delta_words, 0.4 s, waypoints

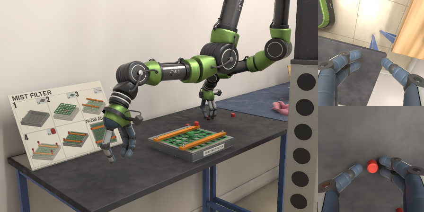R 246 539 1961, 3 100 -8, 46 -9 -88, 31, tips 0 -25 146, 12 24 146, -12 24 146. L -125 397 1044, 0 100 0, -61 0 -79, 38, tips 0 28 146, 12 -27 147, -12 -27 147. Base. Camera 559, -1 24 97, 100 3 0

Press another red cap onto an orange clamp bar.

R right 0 tipaway 0 close 10t500507500i500495500m500495500 L right 0 open 1t500500500i500500500m500500500 B500500500
